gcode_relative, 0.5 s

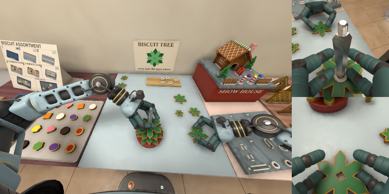R 324 -213 20, 10 79 -61, 99 -13 0, 37, tips 19 -28 116, 19 25 116, -19 34 117, -19 -35 117. L 315 -10 124, -27 -75 -60, -94 34 0, 19, tips 19 18 131, 19 -17 131, -19 -17 131, -19 18 131. Base. Head 3 47. Camera 131 3 459, 68 4 -73, 5 -100 0

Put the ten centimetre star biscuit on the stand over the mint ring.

T1 G91 G1 X-0.9 Y30.5 Z95.3 A-0.1 B0.2 C2.8 S33.4
T1 M100 (thumb) 0.0 1.6 -1.0
T1 M100 (index) 0.0 -0.9 -1.0
T1 M100 (middle) 0.0 -1.0 0.0
T1 M100 (ring) 0.0 2.0 0.0
T2 G91 G1 X-0.5 Y0.2 Z-1.6 A0.0 B0.0 C0.0 S35.5
T2 M100 (thumb) 0.0 8.1 -0.7
T2 M100 (index) 0.0 -9.2 0.3
T2 M100 (middle) 0.0 -7.6 -0.1
T2 M100 (ring) 0.0 7.9 0.1
